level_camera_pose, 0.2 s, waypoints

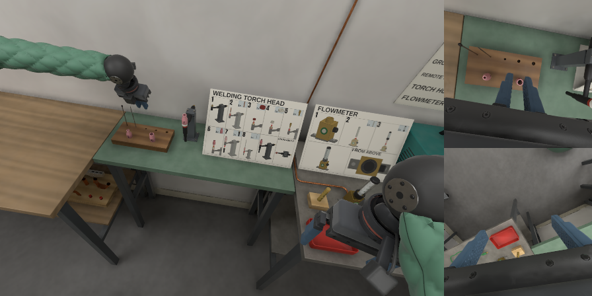R 254 392 121, 0 100 0, -92 0 38, 110. L -275 539 707, 8 92 38, 98 -1 -19, 19. Base. Camera 1604, 7 73 68, 100 -10 0
R564598280500600500408500538110 L431635427508592538598499481019 B500500500

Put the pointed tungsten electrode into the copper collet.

L420636436503598518598500482019
